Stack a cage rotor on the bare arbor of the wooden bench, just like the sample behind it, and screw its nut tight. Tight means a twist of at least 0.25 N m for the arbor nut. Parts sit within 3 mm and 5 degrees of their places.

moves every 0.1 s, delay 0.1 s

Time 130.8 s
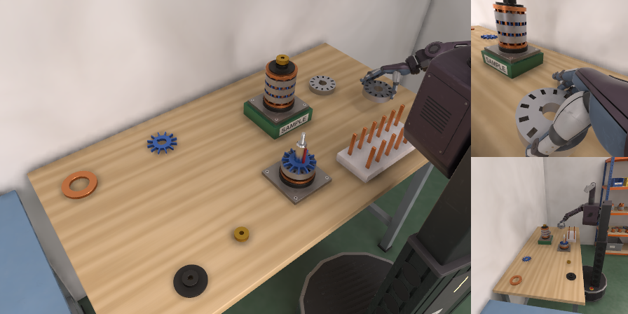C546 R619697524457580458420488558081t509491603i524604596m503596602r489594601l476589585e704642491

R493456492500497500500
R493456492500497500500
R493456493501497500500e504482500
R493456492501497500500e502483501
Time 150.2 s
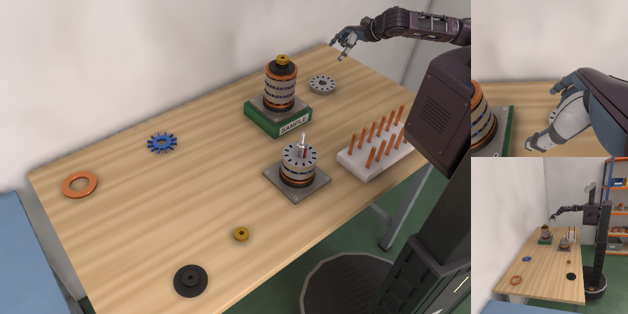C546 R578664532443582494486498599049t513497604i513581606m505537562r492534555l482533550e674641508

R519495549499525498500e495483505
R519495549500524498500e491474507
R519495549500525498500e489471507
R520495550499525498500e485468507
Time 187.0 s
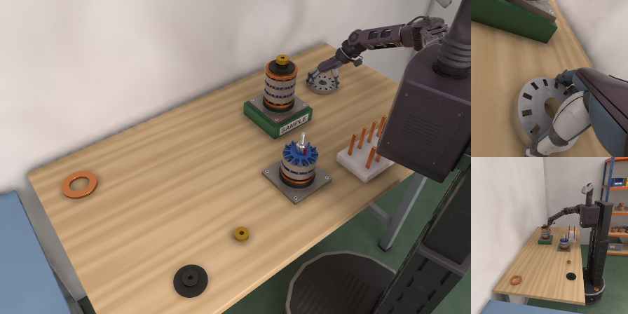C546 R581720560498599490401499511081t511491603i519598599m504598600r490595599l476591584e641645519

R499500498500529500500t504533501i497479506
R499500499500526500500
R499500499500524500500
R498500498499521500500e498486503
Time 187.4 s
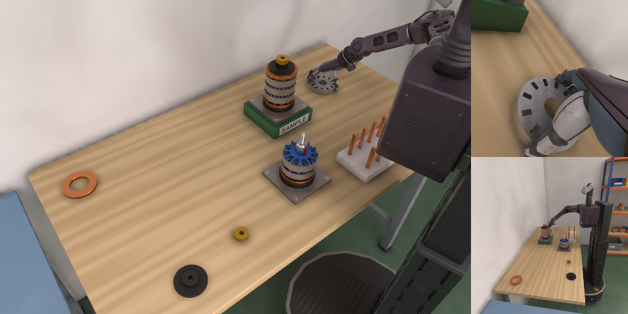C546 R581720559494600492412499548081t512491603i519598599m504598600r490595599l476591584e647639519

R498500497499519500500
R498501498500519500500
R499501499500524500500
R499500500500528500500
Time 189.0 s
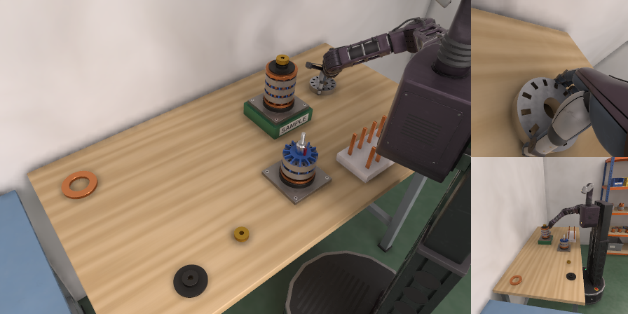C546 R578720560490599506533498594081t514491603i518598599m503598600r489595599l476591584e635647520

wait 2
Rt500516503i498490504m500494502r501497501
R500499499t499500500i500500501m500500501r500500501
Rt500498499i500502499m500502499r500502499l500502498
R499498499t499496498i500503497m500504496r500504497l500504497
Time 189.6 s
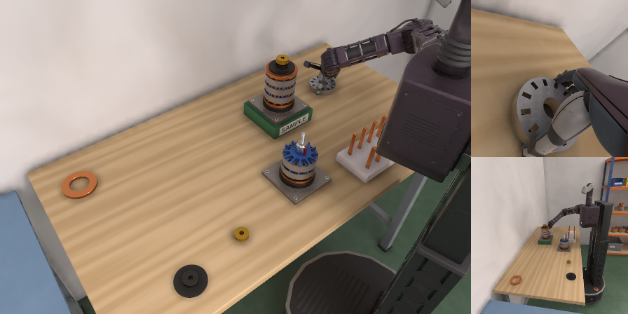C546 R579719560491599506537498593081t514489602i518600599m503599600r489596599l476591584e634647520

R499494499t500492496i500509492m500509492r500510492l499513488
R500488499t499483489i499511490m500510492r500513490
R500479499t499484489i500508494
R500471499i500503498r500506495l499504495e508484503
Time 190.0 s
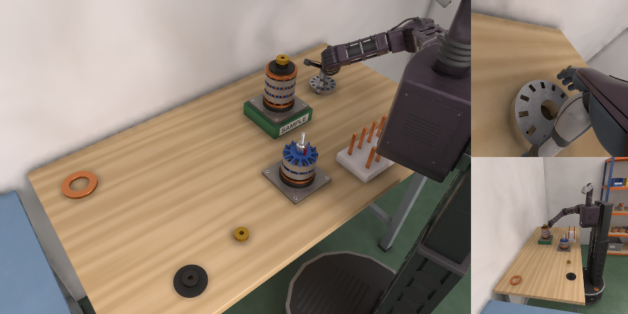C546 R579717560491599506538498593081t513476596i518609590m503608592r489607591l475603573e634646520

R500468500t500496496e508483503
R500472499t500498498m500501500e505484503
R499482499
hold
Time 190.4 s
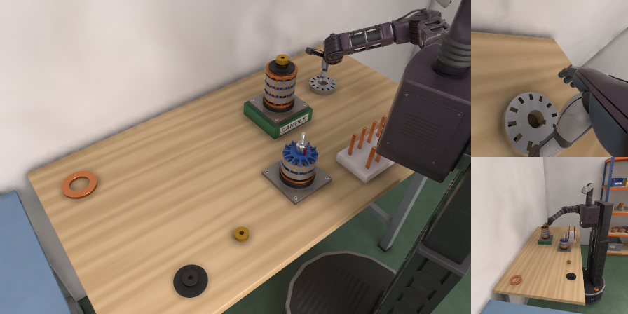C546 R579706560490599506538498593081t513469589i518610590m503611591r489611587l474604571e637641521

hold
hold
hold
R500499499500495500500
R500499499500490500500
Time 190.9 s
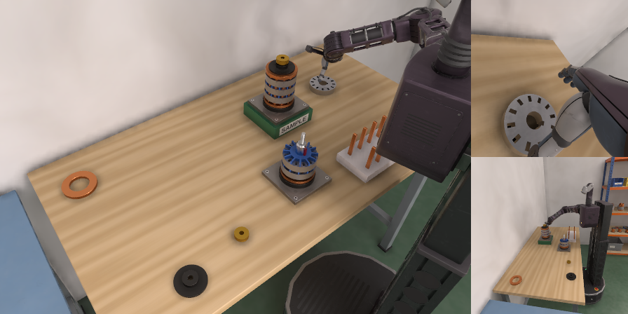C546 R578705560490599506537498593081t512469589i518610590m503611591r489611587l474605571e637639521

R502499499500484500500
R502500499500479500500
R502500499500476500500
R501500499500475500500
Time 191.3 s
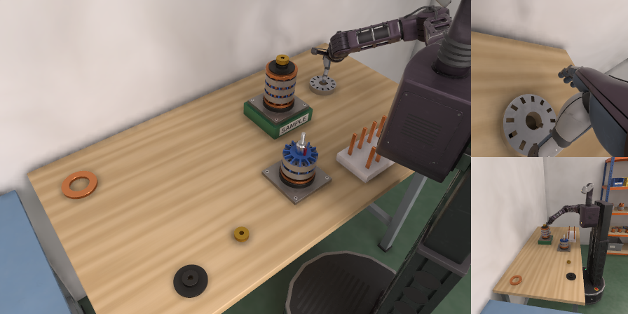C546 R579705560490599503515498599081t512469589i518610590m503611591r489611587l474605571e641638520

R501499499500476500500
R501499500500476500500
R501499500500476500500
R501499499500476501500
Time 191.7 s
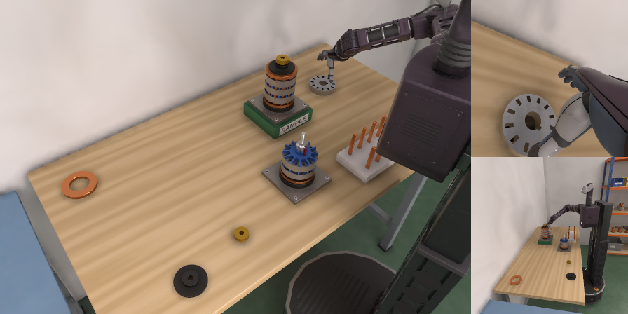C546 R579705560490599500481498598081t512469589i518610590m503611591r489611587l474605571e648635519

R501499499500476501500
R501499499499475500500
R501500500499475500500
R501500499500475500500
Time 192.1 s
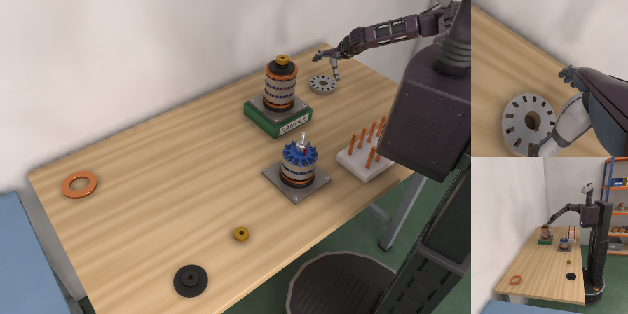C546 R580705560490599495450499587081t512469589i518610590m503611591r489611587l474605571e652633517

R501499499500476500500
R502499499500476500500
R501499500500476500500
R501500500501475500500
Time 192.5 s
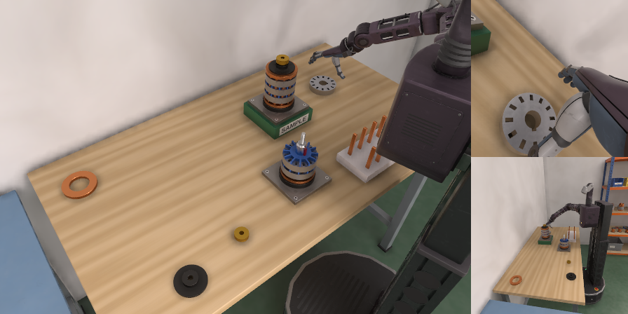C546 R581705560492599492425499566081t512469589i518610590m503611591r489611587l474605571e653632517

R500500499500475500500
R500500498500475500500
R500499498500475500500
R500499498500476501500
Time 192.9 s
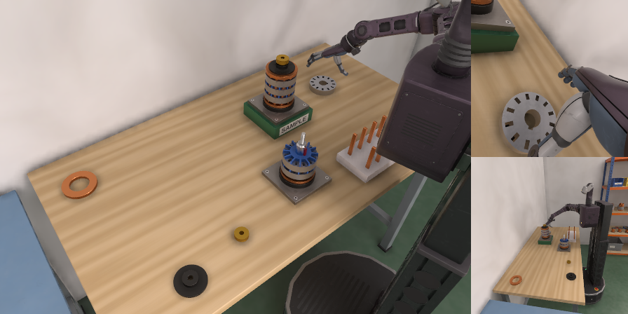C546 R581705560495599490407499538081t512469589i518610590m503611591r489611587l474605571e651633518

R500499499500480501500
R499499498500485501500e491503503
R500499498500492500500
hold
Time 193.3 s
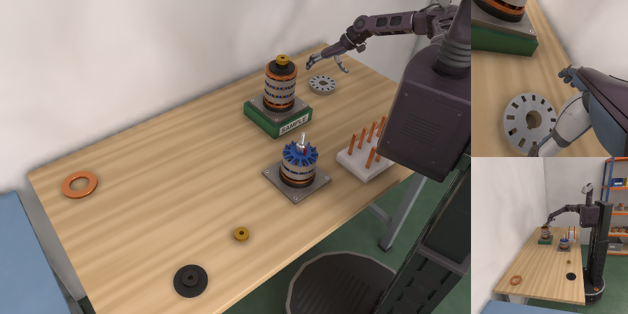C546 R581705560496599489401498514081t512469589i518610590m503611591r489611587l474605571e648636519

R500500499
hold
hold
R500508499501500499500
R500517499
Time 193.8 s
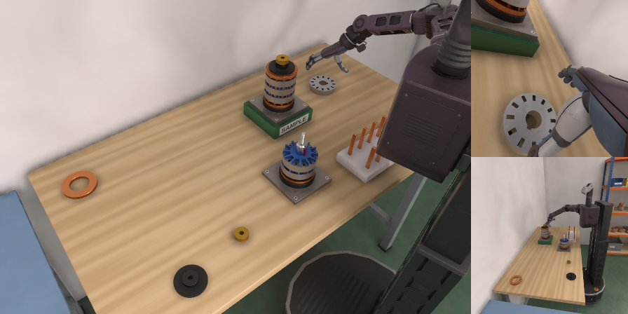C546 R581705560497599489401498513081t512469589i518610590m503611591r489611587l474605571e647636519

R500524499
R500525499501500500500
R500523498
R500519499
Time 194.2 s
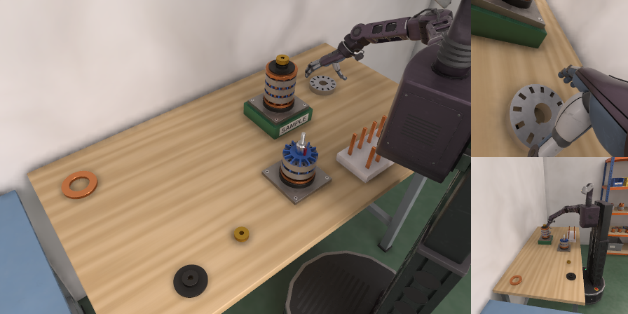C546 R581714560498599490401499513081t512469589i518610590m503611591r489611587l474605571e644639519

R499514499
R500510499
R500505499
hold
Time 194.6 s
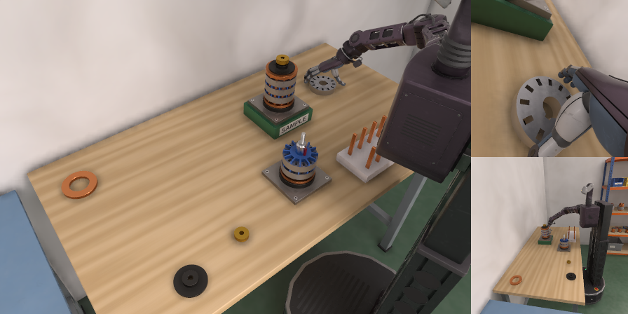C546 R581720560497599490401499513081t512469589i518610590m503611591r489611587l474605571e642643519

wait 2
Rt500505504i500494504m500495504r500495504l501495505
hold
Ri500495504m500495504l501495505
Rt500502502i500496503m500495504r500496504l501495505
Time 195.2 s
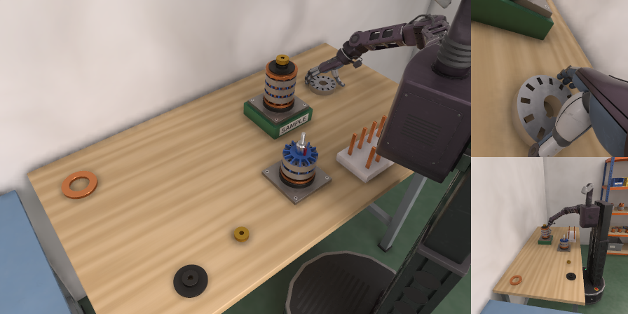C546 R581720560497599490401499513081t513472592i518606593m503607594r489607590l476600576e642644519

Ri500497503m500495504r500496503l500495504
Rt500501501i500496503m500495503r500496503l500495504
Rt500503502i500496503m500495503r500495503l500496503
Rt500504502i500498501m500495503r500496503l500496503
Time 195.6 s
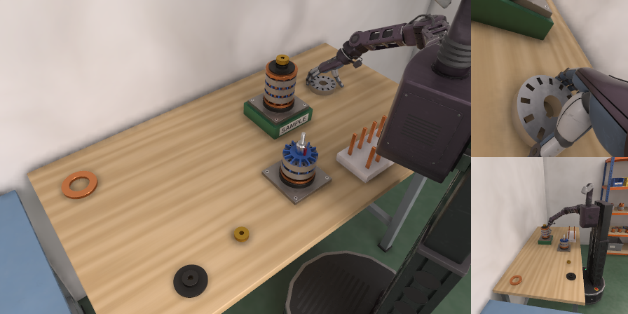C546 R581720560497599490401499513081t513475594i518602597m503601598r489602594l476592583e642644519

Rt500504503i499500500m501500500r500496503l500494504
Rt500504503m500501499r500496503
Rt500504503r500496503l500496502
Rt500504502r500495503l500499500
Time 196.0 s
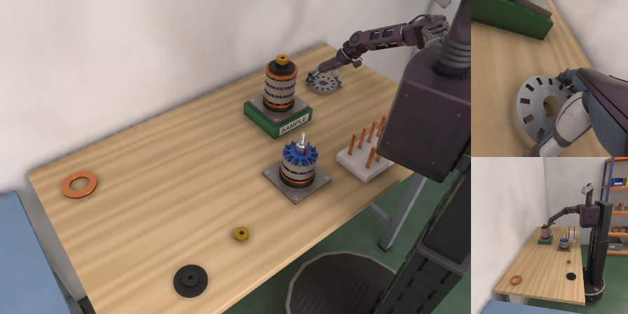C546 R581720560497599490401499513081t513480598i517602597m503601599r489597598l476587586e642644519

Rt500504502i500499500r500495503l500501499
Rt500503502r500499500l500504498
Rt500503502
Rt500503502i500501500
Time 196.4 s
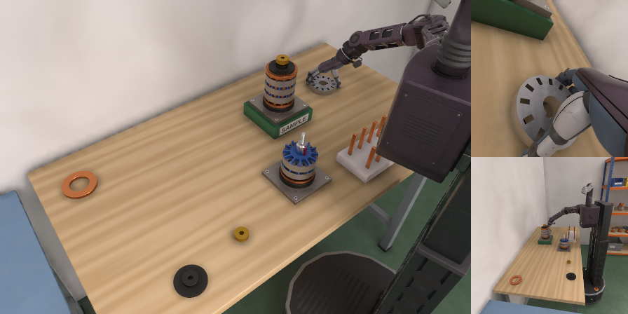C546 R581720560497599490401499513081t512484600i517601596m503601599r489596600l476589585e642644519

Rt500506503
Rt500507503
Rt500508502i500496502m500498500l500503498
Rt501522504i500489505m500494502r501496501
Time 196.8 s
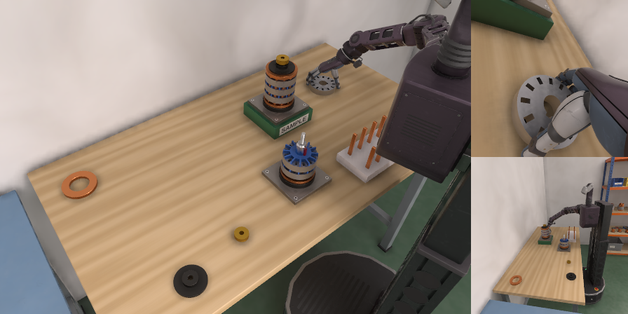C546 R582720560498599490401499513081t512487602i517603596m503601598r489596599l476590584e642643519

Rt501533504i500484506m500491503r501495502
Rt500529504r501495502
Rt499527503m500491502r501494502
Rt499527503i499485506m501490503r501492502
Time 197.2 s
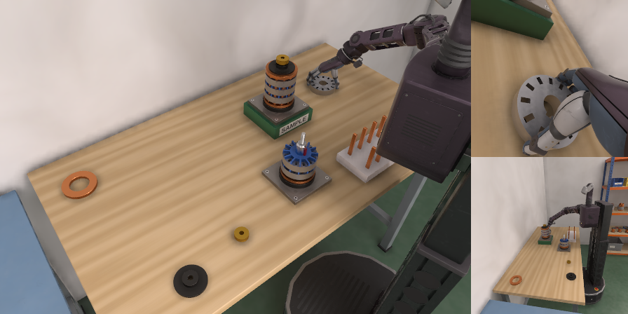C546 R582720560497599490401498513081t513493603i518601597m503600599r489596599l476593582e642643519

Rt499528503i499484506
Rt499530503
hold
Rt500533502i499483506m500489502r501494502
hold
Rt500535502i499482506r501493502
Rt500536501i499481506m501488502
R498500499
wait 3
R499499499
hold
R499498499
R499497499t499537502i499483506r502493502
R499496499
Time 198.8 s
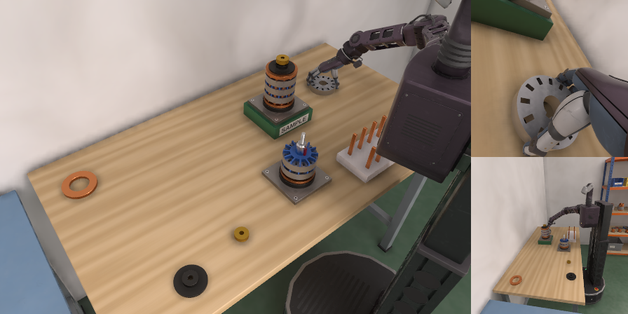C546 R581720560497599490401498513081t513492603i518599597m503599599r489595599l476593582e642644519

R499495499
R499494499
R500491499
R500489499
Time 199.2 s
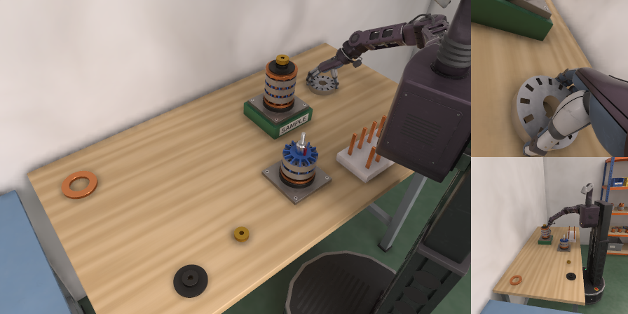C546 R581720560497599490401499513081t513492603i518600597m503599599r489595599l476593582e642643519

R500486498501501500500
R500486498500503500500t499536502m502488503r502492503
R500484498500509500500
R500486498501516500500
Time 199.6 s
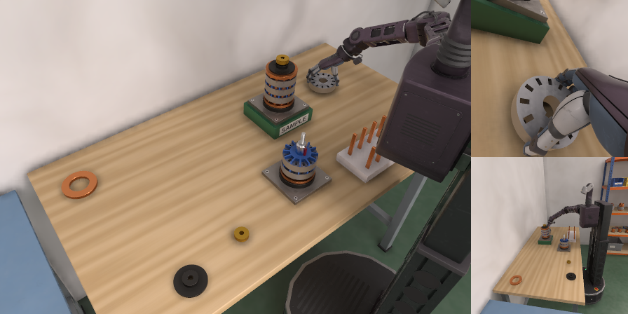C546 R581716560498599490401499515081t512492603i518600598m503599599r489595599l476593582e643641519

R499490498501522500500
R500494497501525500500e509486500
R499495497500525501500e505486501
R499495496500524501500
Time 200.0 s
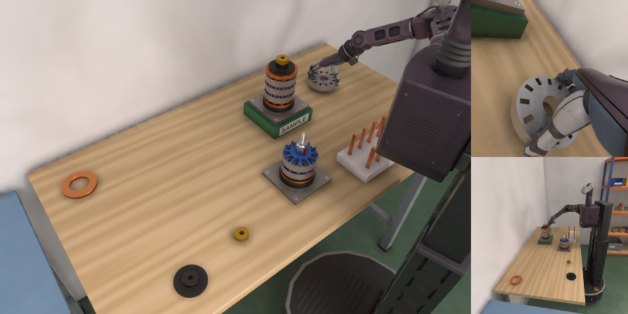C546 R581714560496600492410500543081t512492603i518599598m504599599r489595599l476593582e648636519

R499495496500523501500i497484505
R499496496500524500500
R498495497500524500500
R498496497501526500500
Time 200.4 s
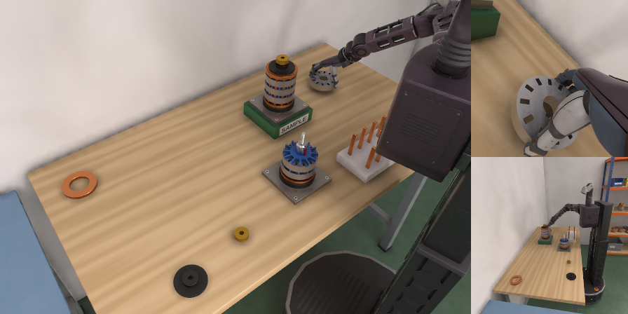C546 R581714559493600493428500569081t512492603i518599598m504599599r489595599l476593582e649633519

R498495498501527501500
R499496498502529501500
R499495499501528501500
R499496498501528500500
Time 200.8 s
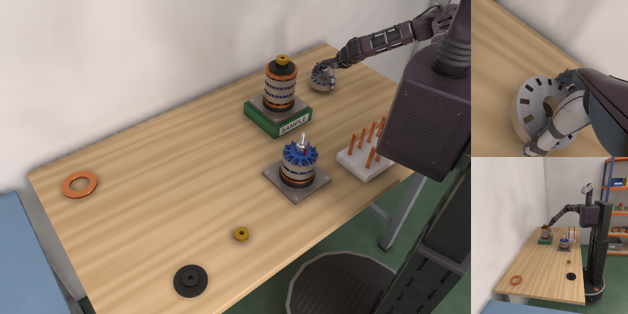C546 R580714559491600497457499590081t512492603i518599598m504599599r489595599l476593582e649635518

R498495498500528500500t500535501m500488502
R498496498500527500500
R498496499501525500500
R500496498501520499500
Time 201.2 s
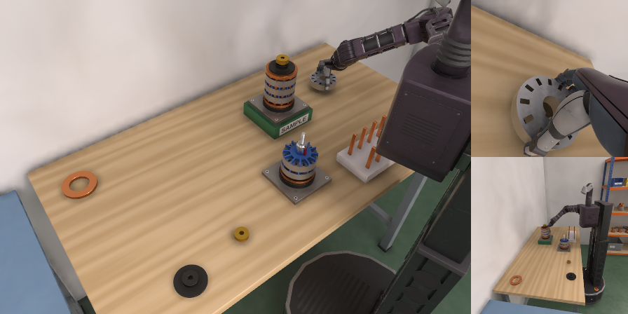C546 R579714559490599500493499600081t512492603i517599598m503599599r489595599l476593582e644638519

R500496498501514499500
hold
R500496498500502500500
hold
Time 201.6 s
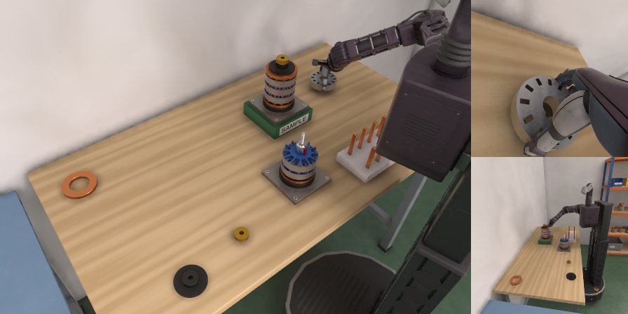C546 R579714559491600502510499600081t512492603i517599598m503599599r489595600l476593582e640640520

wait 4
R501495498
hold
hold
hold
R500490498
R500484498
R499475497
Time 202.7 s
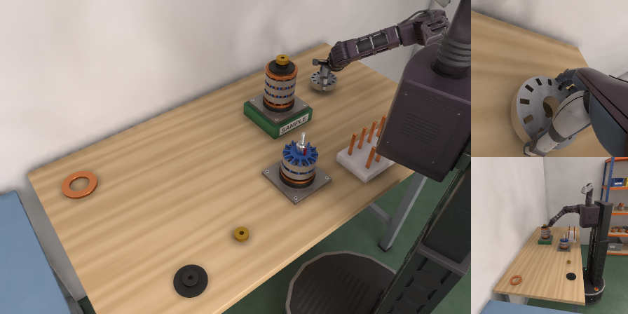C546 R579714559491600502509499600081t512492603i517599598m503599599r489595600l476593582e641640520

R498469495501499500500
R494462491501498500500
R491459487501496500500
R487456485500495500500i498485505m502488502r502491503
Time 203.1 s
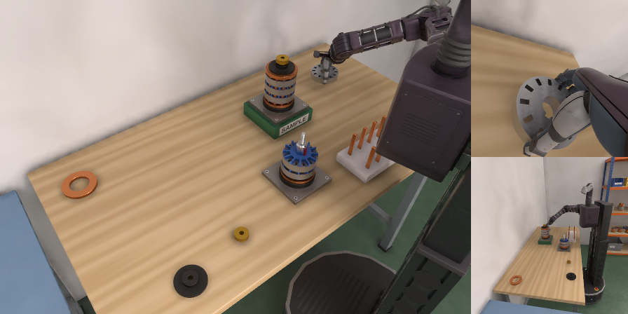C546 R578704558491600502508499600081t512492603i517599598m503599599r489595600l476593582e643637520

R486456484500495500500
R486457483500495500500
R485458483500495500500r502493502e496484503
R486458483500495500500e493471505
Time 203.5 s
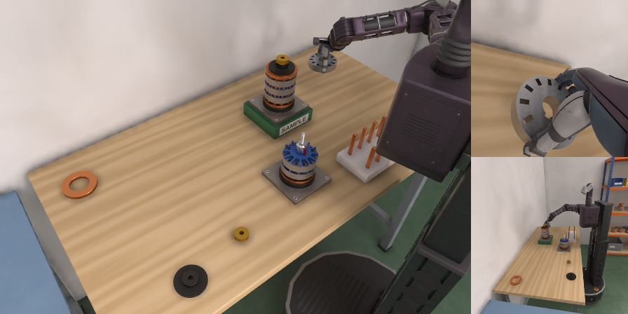C546 R573689552490600502502498600081t513492603i517599598m503599599r489595600l476593582e644633520

R486458484501495500500
R486457483501495500500
R486458483500495500500e491460500
R486456483500495500500e491458498
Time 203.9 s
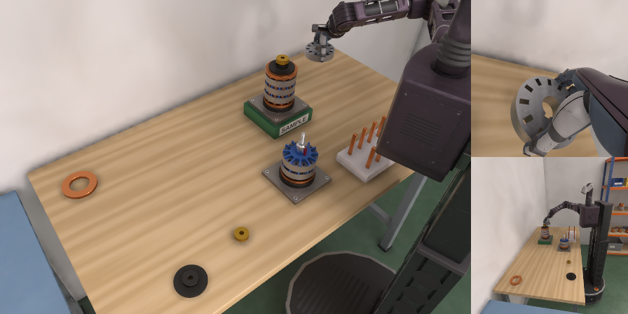C546 R568674546490600501495498600081t512492603i517599598m503599599r489595600l476593582e641621522

R486455484501495500500e491463497
R485454483501494500500e491466496
R484456481500494500500e490468495
R480463476500493500500e486470494
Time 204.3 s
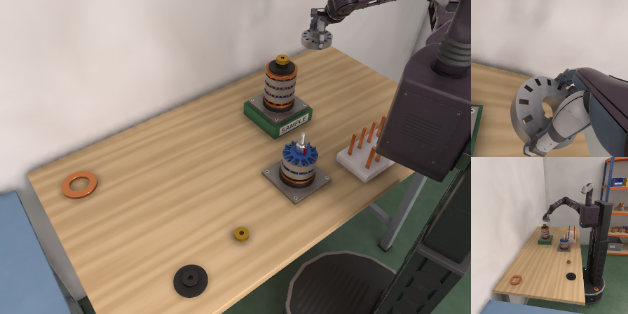C546 R562659540490600501488498599081t513492603i517599598m503599599r489595600l476593582e637606521

R474471471501491500500e480470494
R467482464501488500500r502491503e472473494
R462489458500486501500e466477494
R460495454500485501500e462483494
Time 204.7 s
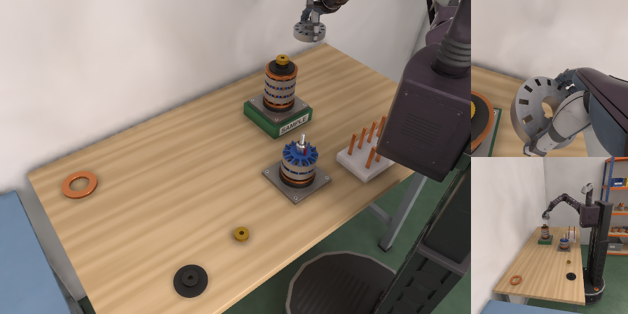C546 R553648530490600500477498597081t513493603i517599598m503599599r489595600l476593582e629595519

R459496454500485501500t499534502i498486505r502493502e460487494
R458497454500485500500e457488492
R458496454500485501500e457490490
R458496454501485501500e457491487
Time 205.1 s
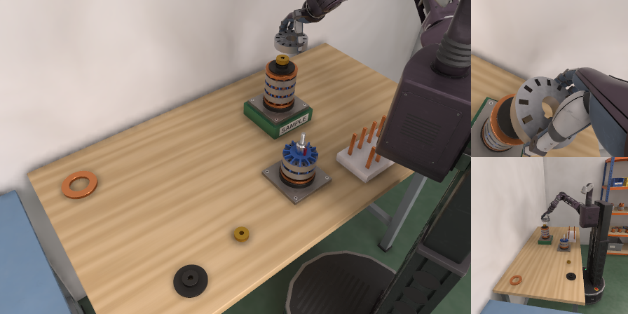C546 R537648513490600497458498591081t512492603i517599598m503599599r489595600l476593582e613589516

R459497453500485501500e458494486
R460500455500485501500e459498485
R461505456500485501500e458502484
R461512457500486501500e458507483
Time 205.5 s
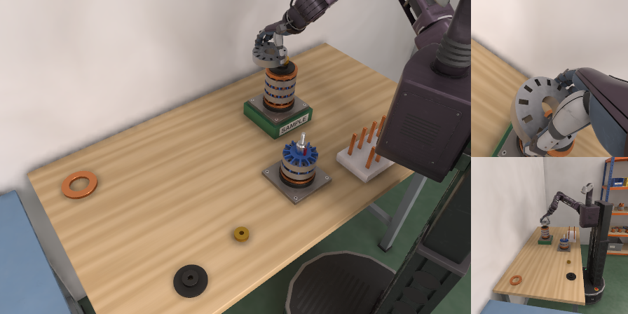C546 R520649495491599495440498580081t512492603i517599598m503599599r489595600l476593582e596587511

R462518459500487501500e458512483
R463521460500487501500e460520485
R465521461500487501500e462522484
R472517468500489501500e470519485
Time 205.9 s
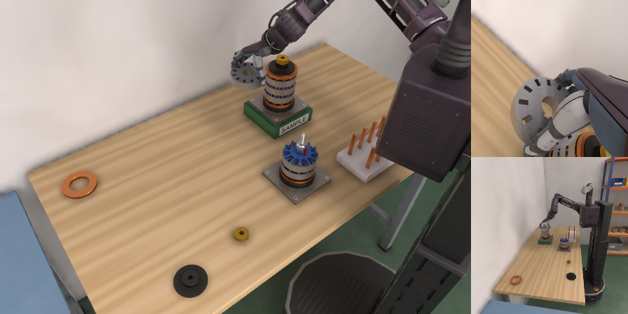C546 R505657479492599494427498568081t512492603i517599598m503599599r489595600l476593582e579591504

R479512476500492502500e478513487
R489505487501496502500e488507493
R496500495e495502497
hold
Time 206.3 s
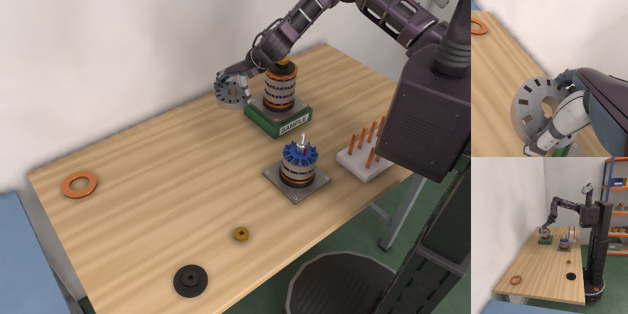C546 R496663469492599492419498559081t512492603i517599598m503599599r489595600l476593582e569597499

R501496500500500500500
Rt499533502m501487503r502492502
hold
R501496499500500501500 B498501499
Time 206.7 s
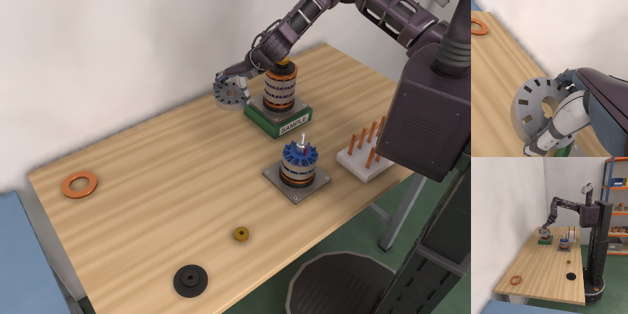C546 R496664469492599492419498558081t512492603i517599598m503599599r489595600l476593582e569597499

Rr502490503 B490503494
B478507485
B465512476
B454516469
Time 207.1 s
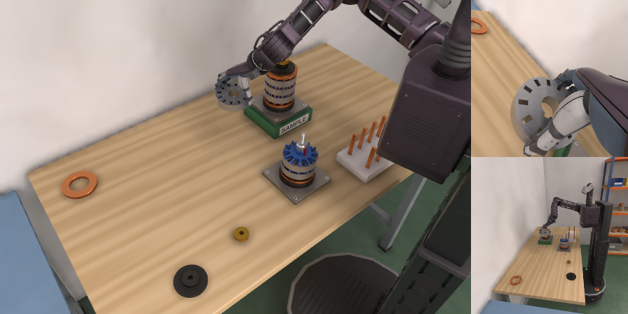C546 R499664468492599492420498560081t512492603i517599598m503599600r489595600l476593582e573597496

R503494495 B446519464
B441520460
B437522458
B438521458
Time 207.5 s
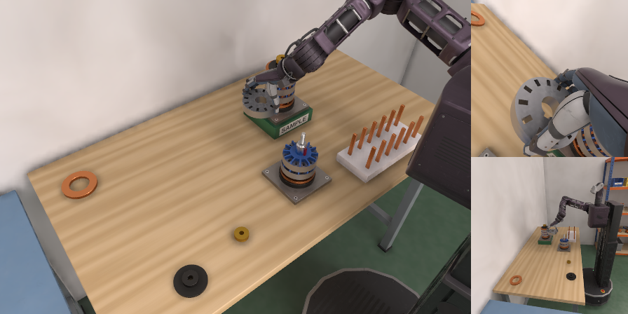C546 R518663459490599493426497567081t512492603i517599598m503599600r489595600l476593582e594597481

B443520461
B451517467
B460514473
B473509482
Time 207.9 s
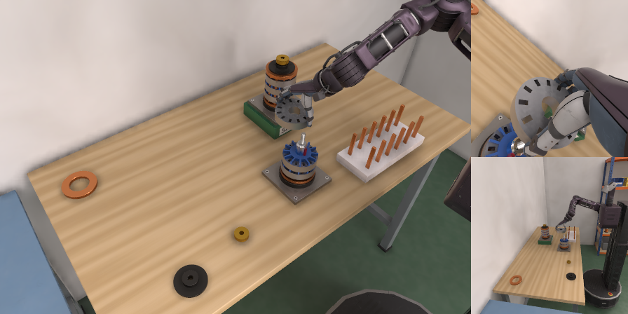C546 R539663448490599495434497575081t512492603i517599598m503599600r489595600l476593582e616598461

B486505490
hold
hold
Ri498487504m502487502r502491503
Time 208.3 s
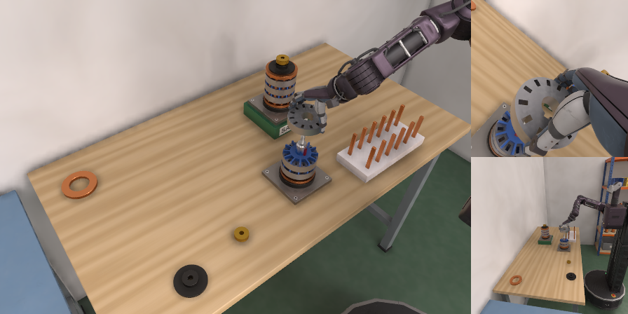C546 R544663443489599495437497578081t512492603i517599598m503599600r489595600l476593582e623598454

hold
hold
R502501497500500502500
R502509498499500503500
